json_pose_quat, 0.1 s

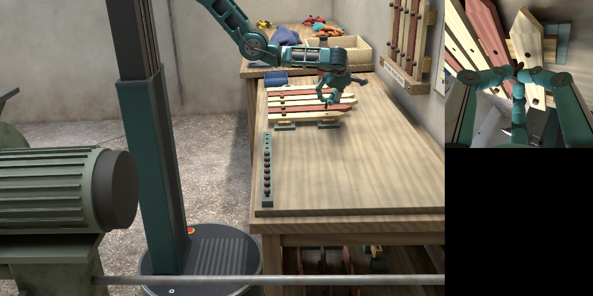R 530 124 878, -22 44 -87, -66 -73 -20, 10, tips 0 -17 152, 6 3 148, -14 8 152. Base. Camera 347 -1400 1401, -13 90 -42, 99 11 -9
{"arm": {"position": [0.530, 0.124, 0.878], "rotation": [0.176, -0.911, 0.325, 0.181], "gripper": 0.010, "thumb": [0.000, -0.017, 0.152], "index": [0.006, 0.003, 0.148], "middle": [-0.014, 0.008, 0.152]}, "base": [0.000, 0.000, 0.000]}

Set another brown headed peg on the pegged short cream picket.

{"arm": {"position": [0.531, 0.122, 0.871], "rotation": [0.154, -0.922, 0.326, 0.143], "gripper": 0.000, "thumb": [-0.001, -0.006, 0.146], "index": [0.004, 0.002, 0.147], "middle": [-0.002, -0.004, 0.144]}, "base": [0.000, 0.000, 0.001]}
